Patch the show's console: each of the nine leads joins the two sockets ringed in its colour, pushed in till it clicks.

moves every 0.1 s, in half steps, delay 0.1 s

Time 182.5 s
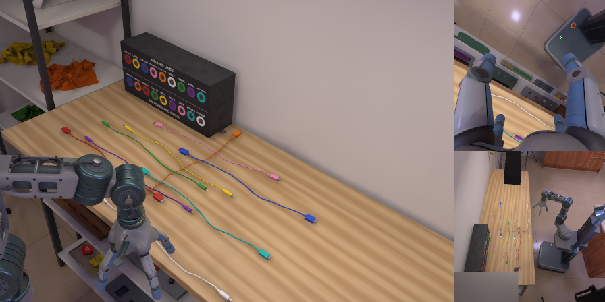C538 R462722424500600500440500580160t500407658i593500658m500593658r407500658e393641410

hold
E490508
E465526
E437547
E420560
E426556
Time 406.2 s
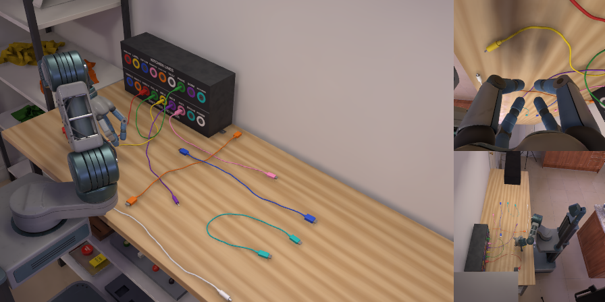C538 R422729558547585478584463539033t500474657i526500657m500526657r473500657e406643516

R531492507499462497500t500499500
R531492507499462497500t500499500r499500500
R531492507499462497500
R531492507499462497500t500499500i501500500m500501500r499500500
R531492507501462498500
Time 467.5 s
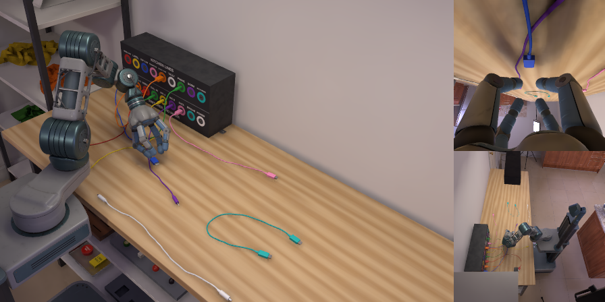C538 R457739555544566439585447505042t500469658i531500657m500530657r470500657e405648558

R503536495
R500524500500500500500
R494512506
R490504513
R487502518
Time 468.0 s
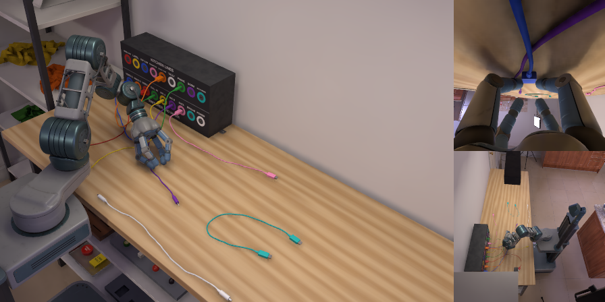C538 R458747554546563437583445506041t500471657i529500657m500530657r470500657e406653564

R487502518
R487502518i502500501
R486500519
R486500519t500497501i503500501
R486502519t500497501i503500501
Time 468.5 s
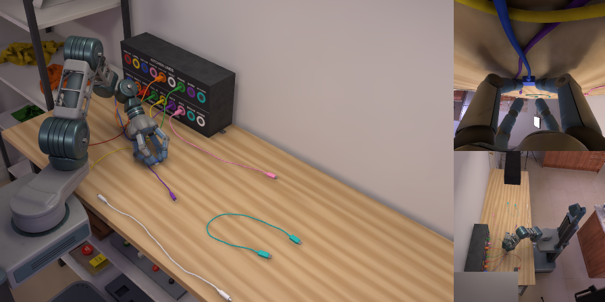C538 R455747558546563437583445506040t500471657i529500657m500530657r470500657e404654566

R487502518t500497501
R488502516
R493502512t500496501i504500501
hold
hold
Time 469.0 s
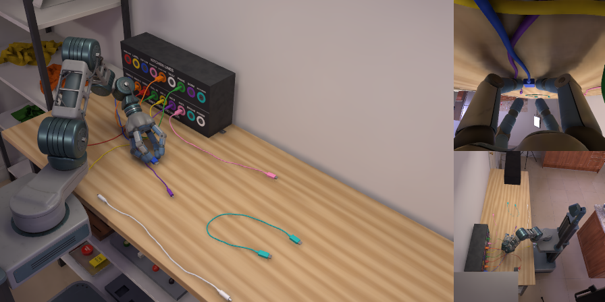C538 R452747561546563437583445506040t500471657i529500657m500530657r470500657e402656567

R498502503t500496502i504500502
Ri505500502
Rt500495501
Rt500495501
R498500503
Rt500495502i506500502
R498500503500494500500
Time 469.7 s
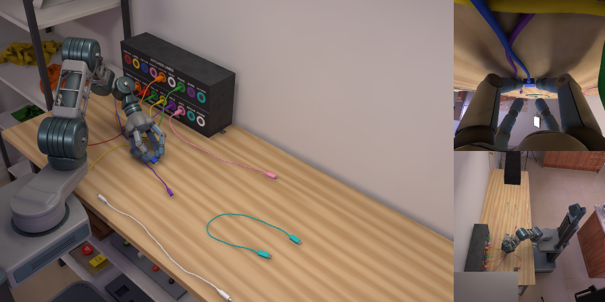C538 R452747562546563437583445506041t500470657i529500657m500530657r470500657e401656567

R496502502500488500500t500495501
R496506502502490501500i505500501
R499508502
R499508502499498502500
Rt500503501i496500500m500495500r505500500
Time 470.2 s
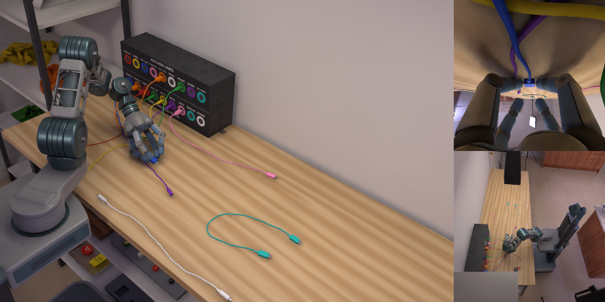C538 R452747562550563440583445510042t500470657i530500658m500530657r470500657e400655566

Rt500510500i489500500m500489500r511500500
R502508501t500511500i489500500m500489500r512500500
Rt500498500i502500500m500489500r512500500
R503506499t500506498i491500497m500495498r506500498
R503508499t500515493i478500490m500485491r515500491
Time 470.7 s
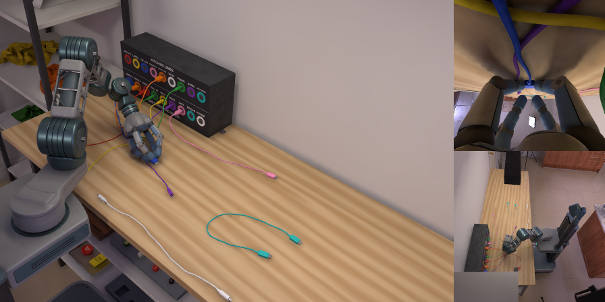C538 R452747562550563440583445511025t500475658i525500658m500519657r482500657e400655567

R503508499t500523490i468500483m500476485r523500484
Rt500524488i466500480m500478485r522500484
Rm500482488r517500488
Ri467500481m500483489
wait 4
R503498499
R503488499
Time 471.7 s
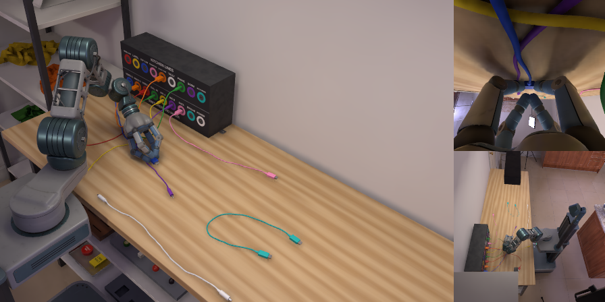C538 R452748562550563440583445511013t500477657i523500657m500509652r491500652e400655567

R501470498
R498454499t500518492i473500486m500490494r510500494
R495438504500494500500t500512495i482500492m500498499r502500499
R489428510500486500500
R477428519500476500500t500514494i479500490m500495497r505500497
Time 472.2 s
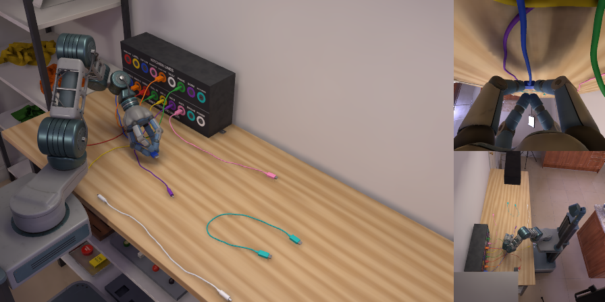C538 R452739562550563441583445512015t500477658i524500658m500510652r491500652e399650563

R470434526498468499500t500516493i475500488m500491495r509500495
R467442531498462499500t500518492i472500486m500488493r512500493
R467450531498462499500t500520490i469500483m500486491r514500491
R467454531498462499500t500522489i467500481m500484489r516500489
R467456534500462500500t500520490i469500483m500485491r514500491
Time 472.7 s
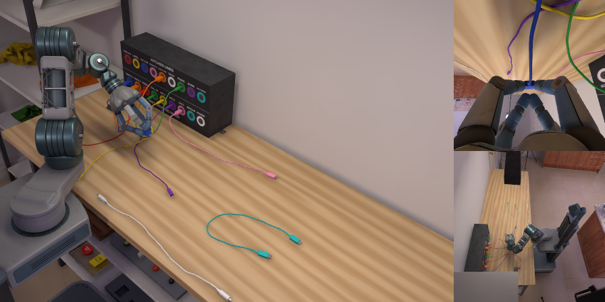C538 R445722570565563458576445536014t500477657i524500658m500510652r491500652e389641551

R466460536501462498500t500514494i477500489m500494497r506500497
R465464537501462498500t500511495i482500491m500498499r501500499
R464470544500462500500i482500492r502500499
R465474546500462500500
R464478551500462500500
